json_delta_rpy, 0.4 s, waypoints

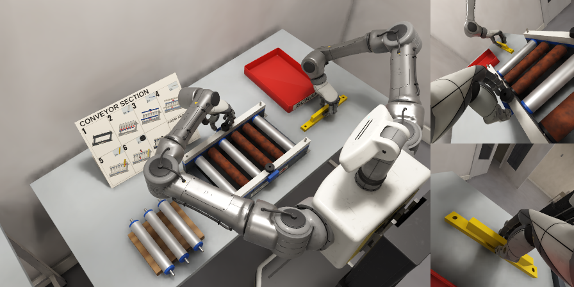R 467 -417 35, 2 -1 -100, -100 -6 -2, 11, tips 16 36 134, 25 63 135, 6 63 135, -11 63 131. L 634 29 119, 0 0 -100, 14 99 0, 44, tips 14 -22 134, 26 -84 136, 7 -80 135, -11 -80 131. Base. Camera -102 595 1303, 47 -34 -82, -62 -79 -3

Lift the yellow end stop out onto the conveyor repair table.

{"right": {"position": {"x": 0.5, "y": 0.4, "z": -0.5}, "rotation": {"roll": -0.2, "pitch": -0.1, "yaw": 0.0}, "grip": 0.00, "thumb": {"thumb_x": -3.0, "thumb_y": 18.1, "thumb_z": -6.0}, "index": {"index_x": -1.2, "index_y": -10.5, "index_z": -3.5}, "middle": {"middle_x": 0.5, "middle_y": -3.4, "middle_z": -1.6}, "ring": {"ring_x": 0.1, "ring_y": -3.1, "ring_z": -1.5}}, "left": {"position": {"x": 18.8, "y": 32.7, "z": -0.3}, "rotation": {"roll": 0.2, "pitch": -0.1, "yaw": -0.7}, "grip": 0.38, "thumb": {"thumb_x": -0.3, "thumb_y": 0.5, "thumb_z": 0.0}, "index": {"index_x": -1.7, "index_y": 8.6, "index_z": -1.0}, "middle": {"middle_x": -0.2, "middle_y": -0.1, "middle_z": -0.1}, "ring": {"ring_x": 0.0, "ring_y": 0.2, "ring_z": 0.0}}, "base": {"forward": 0.4, "left": -0.5, "turn_left": 0.0}}
